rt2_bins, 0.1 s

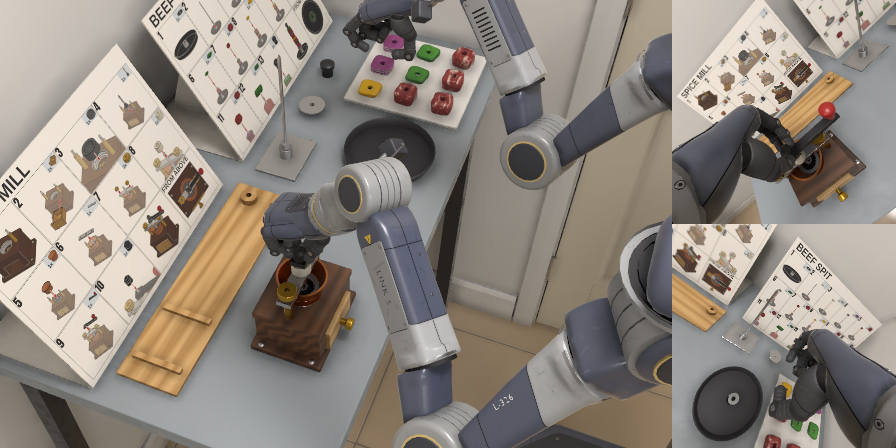R 551 -298 212, 0 0 -100, 100 0 0, 22, tips 16 21 106, 17 73 108, 6 44 74, -10 40 66, -21 39 59. L 523 81 175, 1 0 -100, -99 17 -1, 10, tips 14 -34 124, 24 -59 125, 5 -60 124, -10 -43 56, -22 -42 51. Base. Camera 193 744 1127, 25 -59 -77, -93 -38 -1

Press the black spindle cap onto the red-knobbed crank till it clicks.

0 128 128 128 128 128 128 195 128 128 128 128 128 128 128 128 128 128 128 128 128 128 128 128 129 131 128 128 128 255 127 130 130 128 127 129 127 127 129 128 128 128 128 128 128 128 128 128
